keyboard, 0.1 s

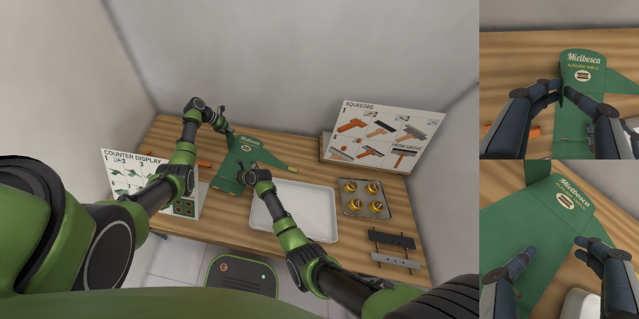R 39 875 492, 9 67 74, 87 -41 27, 58, tips 0 -44 147, 12 32 147, -12 32 147. L -69 771 650, 24 92 33, 92 -10 -38, 2, tips 0 14 143, 12 -5 145, -12 -5 144. Base. Head 12 58. Camera 922, 0 85 53, 100 0 0

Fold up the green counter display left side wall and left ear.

R> x9 thumb 0 2 0 L> a3 s1 q1 x2
